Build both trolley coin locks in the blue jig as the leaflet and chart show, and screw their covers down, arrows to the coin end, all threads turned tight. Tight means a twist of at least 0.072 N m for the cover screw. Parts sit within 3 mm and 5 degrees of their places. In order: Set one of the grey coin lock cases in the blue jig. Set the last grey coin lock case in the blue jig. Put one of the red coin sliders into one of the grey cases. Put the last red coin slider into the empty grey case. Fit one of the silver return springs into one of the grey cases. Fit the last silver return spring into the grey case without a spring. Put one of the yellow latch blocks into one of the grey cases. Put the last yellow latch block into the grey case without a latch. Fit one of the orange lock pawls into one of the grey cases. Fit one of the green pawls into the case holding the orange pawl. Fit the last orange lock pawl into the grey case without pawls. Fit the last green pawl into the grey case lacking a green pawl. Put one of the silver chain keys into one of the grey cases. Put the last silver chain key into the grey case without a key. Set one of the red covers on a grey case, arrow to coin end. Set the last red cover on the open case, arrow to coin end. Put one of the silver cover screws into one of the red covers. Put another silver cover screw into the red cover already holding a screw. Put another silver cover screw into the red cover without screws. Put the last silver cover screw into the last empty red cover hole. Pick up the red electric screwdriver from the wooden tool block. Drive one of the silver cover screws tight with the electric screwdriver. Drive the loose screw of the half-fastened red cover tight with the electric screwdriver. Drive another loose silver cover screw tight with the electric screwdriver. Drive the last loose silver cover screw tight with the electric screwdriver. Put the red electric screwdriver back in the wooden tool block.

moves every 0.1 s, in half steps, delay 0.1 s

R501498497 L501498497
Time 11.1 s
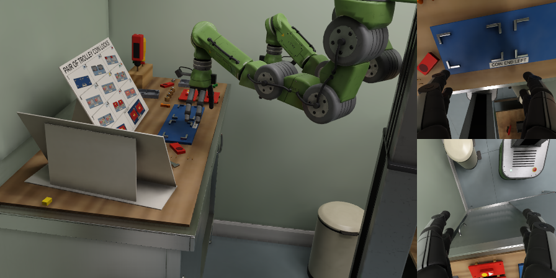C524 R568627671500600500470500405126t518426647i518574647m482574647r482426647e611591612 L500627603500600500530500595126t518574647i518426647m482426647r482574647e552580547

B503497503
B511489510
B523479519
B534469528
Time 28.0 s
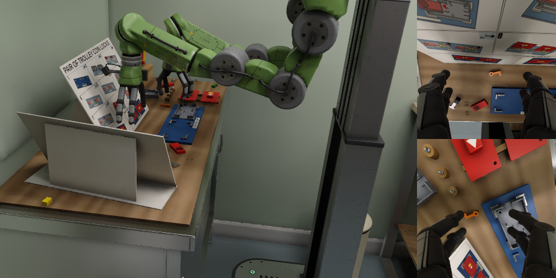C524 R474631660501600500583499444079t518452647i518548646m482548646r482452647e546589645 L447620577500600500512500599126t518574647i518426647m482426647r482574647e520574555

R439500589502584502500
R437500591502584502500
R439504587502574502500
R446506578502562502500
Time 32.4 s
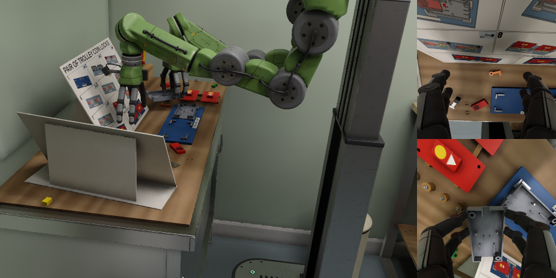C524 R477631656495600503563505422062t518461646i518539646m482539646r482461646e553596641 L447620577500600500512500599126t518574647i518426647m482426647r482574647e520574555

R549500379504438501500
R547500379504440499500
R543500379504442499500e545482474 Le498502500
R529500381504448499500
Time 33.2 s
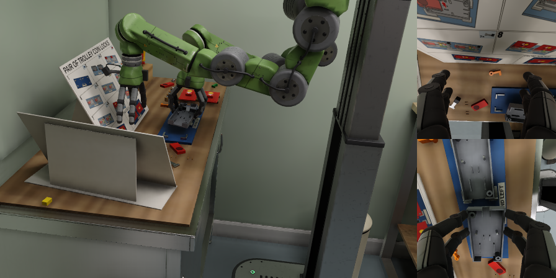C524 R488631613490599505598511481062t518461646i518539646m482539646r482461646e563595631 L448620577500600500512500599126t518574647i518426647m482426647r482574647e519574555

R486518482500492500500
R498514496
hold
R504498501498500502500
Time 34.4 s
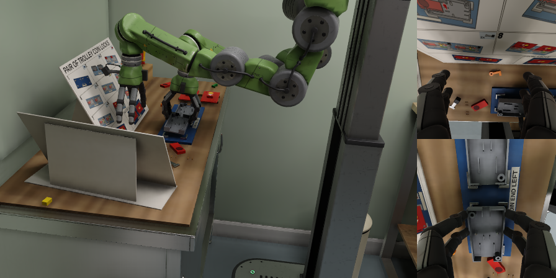C524 R484635608490599503599511488062t518461646i518539646m482539646r482461646e560597629 L447620577500600500512500599126t518574647i518426647m482426647r482574647e520574555

R502508498
R499502496
R501500494
R501502496498500500500
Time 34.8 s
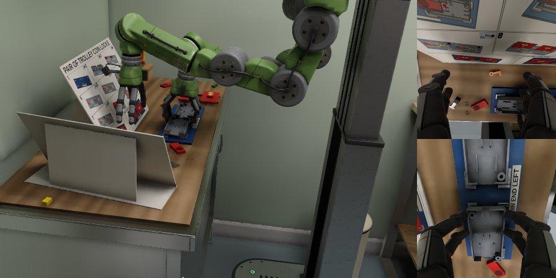C524 R484637608490599503599510488062t518461646i518539646m482539646r482461646e560597629 L447620577500600500512500599126t518574647i518426647m482426647r482574647e520574555

R504502498496500501500
R508502497
R510502499496502501500
R506502499497500492500
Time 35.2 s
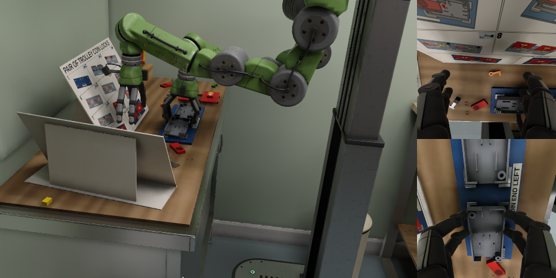C524 R484637608490599502599511488062t519461646i518539646m482539646r482461646e561598630 L447620577500600500512500599126t518574647i518426647m482426647r482574647e520574555

R502504500496500486500
R498504500498500484500
R498502502498500488500
R500502500
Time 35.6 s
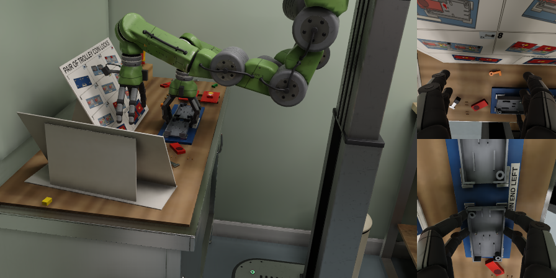C524 R484638608498600500599502488062t518461646i518539646m482539646r482460646e556595629 L447620577500600500512500599126t518574647i518426647m482426647r482574647e520574555

hold
R502500500
hold
hold
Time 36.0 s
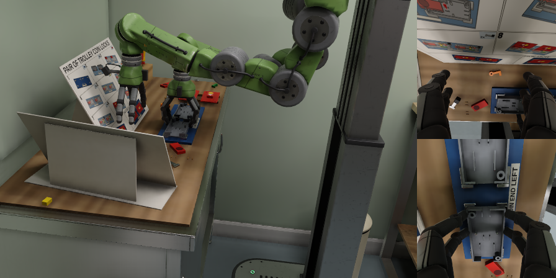C524 R484638608500600500599500488062t518461646i518539646m482539646r482460646e556595629 L447620577500600500512500599126t518574647i518426647m482426647r482574647e520574555

Rt500514498i500480497m500480497r500521497
Rt500505499i500493499m500493499r500507499
Rt500499500i500501500m500501500r500499500
Rt500499500i500501500m500501500r500499500
Rt500498500i500502500m500502500r500498500
Rt500498500i500502500m500502500r500498500
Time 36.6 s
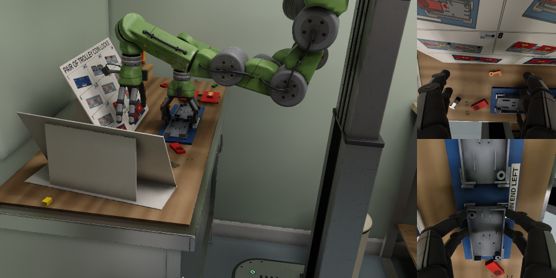C524 R484639608500600500599500488066t518459646i518541646m482541646r482458647e556595629 L447620577500600500512500599126t518574647i518426647m482426647r482574647e520574555

Rt500495500i500506500m500506500r500495500
hold
Rm500504500r500497500
hold
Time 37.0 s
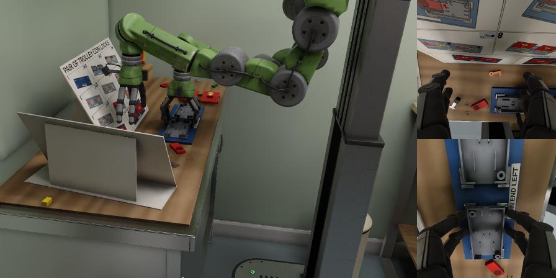C524 R484639608499600500599501488076t518454646i518546646m482546646r482454647e556595629 L447620577500600500512500599126t518574647i518426647m482426647r482574647e520574555

R502498500
R502492500
R502484500
R502472500
R502464500
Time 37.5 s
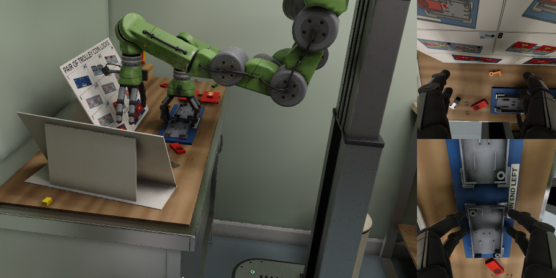C524 R484637608499600500599501488077t518454646i518547646m482546646r482454647e556594629 L447620577500600500512500599126t518574647i518426647m482426647r482574647e520574555

R502462500
R502464500
R502476500
hold
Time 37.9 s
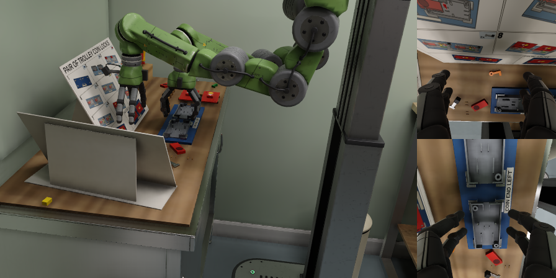C524 R484629608499600500599501488077t518453646i518547646m482546646r482454647e555590629 L447620577500600500512500599126t518574647i518426647m482426647r482574647e520574555

hold
hold
Rt500503500i500497500m500497500r500503500 L506496487500494502500
Rt500509500i500487500m500488500r500512500 L509492473500488502500
Rt500503500i500496500m500496500r500503500 L514490454500478500500
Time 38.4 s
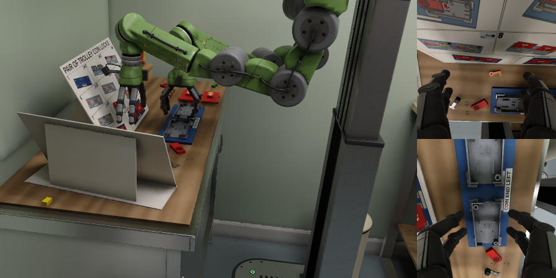C524 R484629608499600500599501488077t518454646i518546646m482546646r482454647e555590629 L448620576500600500511500599126t518574647i518426647m482426647r482574647e520574555

Ri500500501m500501500 L517490443500472500500
Rm500504500r500496500 L518492439500466500500
Ri500503500m500503500 L519492441500464500500
L517494443500462498500
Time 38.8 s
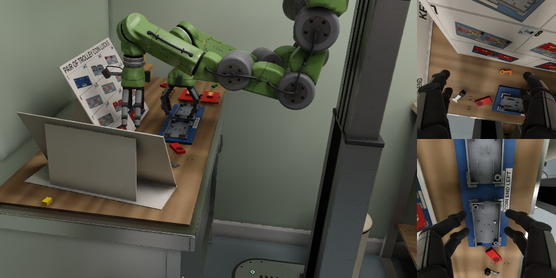C524 R484629608499600500599501488069t518457646i518542647m482542646r482458647e555590629 L450618566499600500492500600126t518574647i518426647m482426647r482574647e524576550

L515496446500462498500
L516498450500464498500
R504498498500502498500 L516498450500464500500
R504498485501508496500 L516500450500464500500
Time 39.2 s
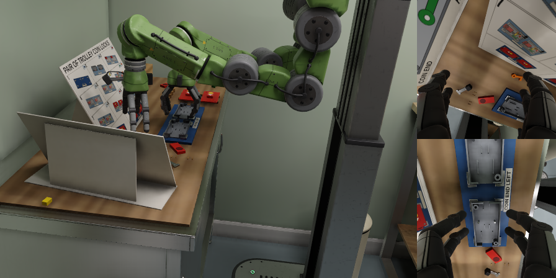C524 R484629608499600500599501488070t518457646i518543646m482543646r482457647e555590629 L453618554500600501466499594126t518574647i518426647m482426647r482574647e527577545

R506498469503518494500 L516500450498462500500
R505498449508532487500 L516498452498462500500
R505496433512544482500 L516500452500462498500
R506494421518554480500 L514500450500464498500
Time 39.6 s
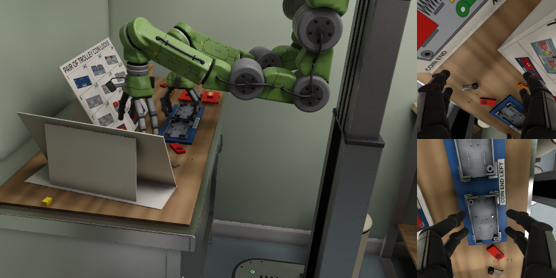C524 R485629602505600502597496476070t518457646i518543646m482543646r482457647e551587626 L456618544499600500443499582126t518574647i518426647m482426647r482574647e530579541

R507496416523562477500 L514500450500464500500
R507500412527566478500 L515500448500464500500
R507504412530566480500 L517500447500462500500
R506508419530558484500 L517502447500462500500
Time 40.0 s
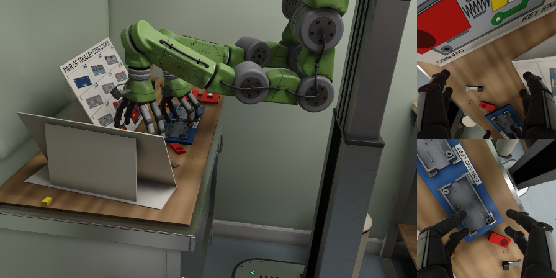C524 R486629583526596514573490433071t518457646i518544646m482543646r482457647e536573610 L459618532500600501421499562126t518574647i518426647m482426647r482574647e533580536

R505512429526550486500 L517502445500464500500
R505514443519536491500 L519504443500466498500
R503512459513524494500 L519506443498468498500
R501508480 L516506452498474500500
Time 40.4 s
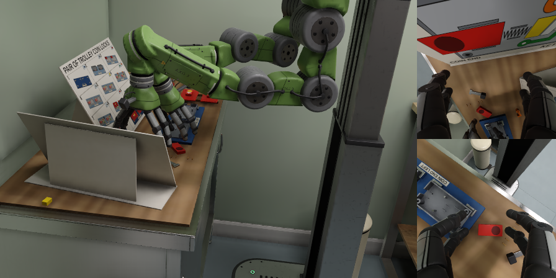C524 R487631569540589520548499412071t518457646i518544646m482543646r482457647e526568599 L462619520500600501408499540126t518574647i518426647m482426647r482574647e535582532

R503502494500504500500 L513506464498482500500
L510502483
L505500495
L502498502500500500500
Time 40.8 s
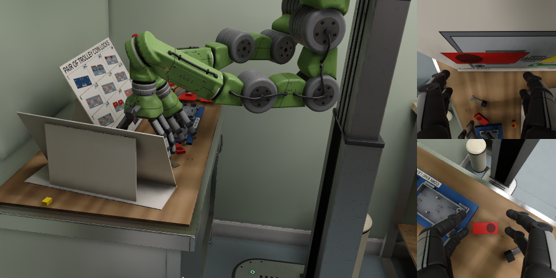C524 R487632567541589520545500411071t518457646i518544646m482543646r482457647e525569598 L464620514500600500404500529126t518574647i518426647m482426647r482574647e536583531

hold
hold
hold
R504498503 L502496504
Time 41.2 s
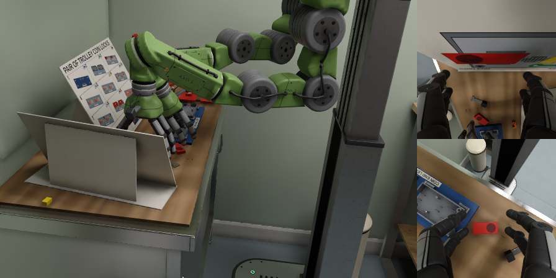C524 R487632567541589520545500411071t518457646i518544646m482543646r482457647e525569598 L464620514500600500404500529126t518574647i518426647m482426647r482574647e536583531

R505498505 L503496506
hold
hold
hold
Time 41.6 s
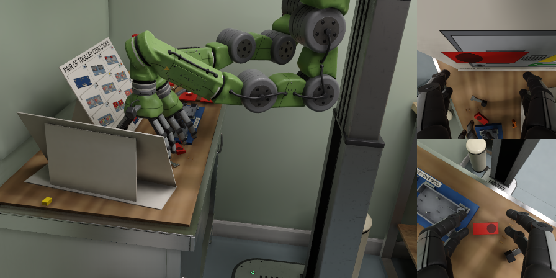C524 R487632567541589520545500411071t518457646i518544646m482543646r482457647e526569598 L464620514500600500404500529126t518574647i518426647m482426647r482574647e536583531

hold
R502512502
R502524502
R502534504
R502532504
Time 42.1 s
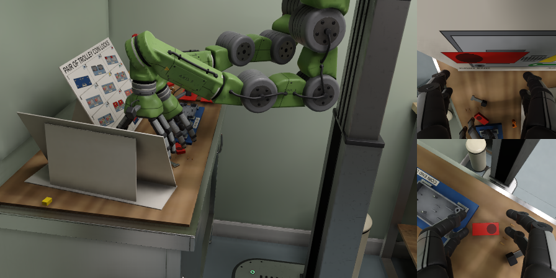C524 R487635567541589520545500411071t518457646i518544646m482543646r482457647e525571598 L464620514500600500404500529126t518574647i518426647m482426647r482574647e536583531

R502526502
R502518502500500502500
R502508502
hold
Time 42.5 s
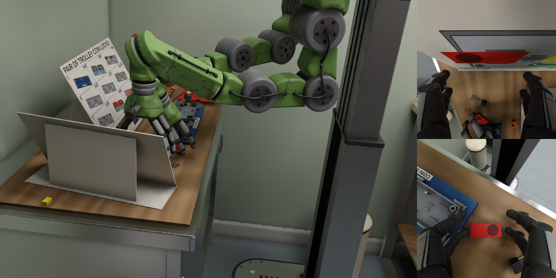C524 R487641568541589521545500411071t518457646i518544646m482543646r482457647e525576598 L464620514500600500404500529126t518574647i518426647m482426647r482574647e536583531

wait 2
Rt500506500i500494500m500494500r500506500
R504498503500500498500t500511500i500489500m500489500r500511500
Rt500504500i500494500m500494500r500506500
R502498502t500501500i500499500m500499500r500501500
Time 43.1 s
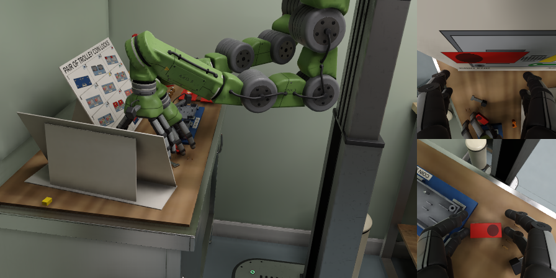C524 R487641568541589521545500411057t518464646i518537646m482538647r482462647e525576598 L464620514500600500404500529126t518574647i518426647m482426647r482574647e536583531

Rt500503500i500497500
Rt500505500i500493499m500493499r500507499
Rt500510499i500485498m500485498r500515498
R504498503t500513497i500480495m500477495r500523495
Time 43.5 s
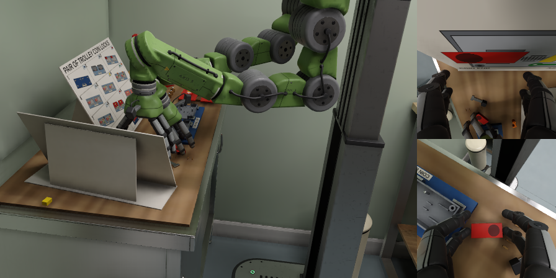C524 R487641567541589521545500411049t518467646i518532646m482537646r482463647e525576598 L464620514500600500404500529126t518574647i518426647m482426647r482574647e536583531

R504490503i500484496
R504478503500502502500t500495501i500508502m500495500r500505500
R501466510499506504500m500495500r500505500
R503462522499514506500m500494500r500506500
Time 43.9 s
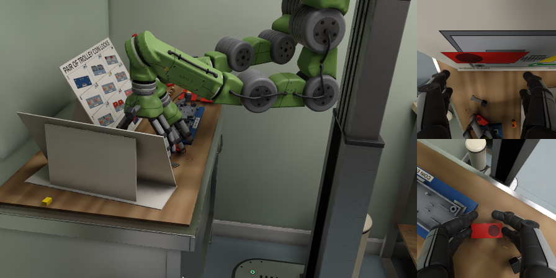C524 R487638568541589520544500410032t518474645i518522644m482537647r482463647e526574599 L464620514500600500404500529126t518574647i518426647m482426647r482574647e536583531

R501466538499530510500m500492500r500508500
R499472555500544514500m500491499r500509499
R498480563498552514500m500490499r500510499
R498484563498554514500m500489499r500511498
